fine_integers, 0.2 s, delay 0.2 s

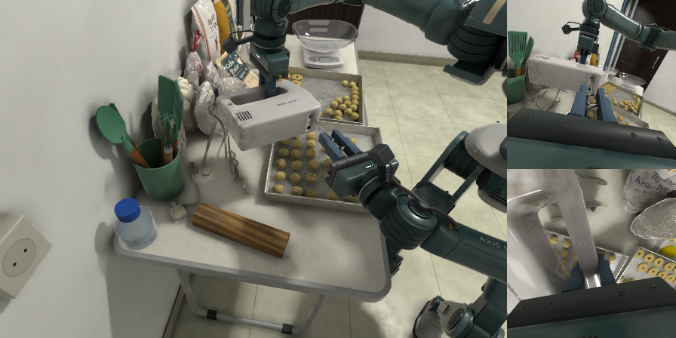R 314 -536 915, 1 1 -100, -36 -93 -2, 23. L 357 -320 946, -35 -94 0, -94 35 1, 18. Camera 771 -107 1323, -48 -49 -73, -73 69 1
31448,-53586,91524,-30728,5741,-107,2290,35668,-32001,94563,9469,-13562,9369,1798

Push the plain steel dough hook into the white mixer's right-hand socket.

31402,-53681,91815,-30587,5735,-259,0,35625,-31913,94572,9427,-13602,9324,4398
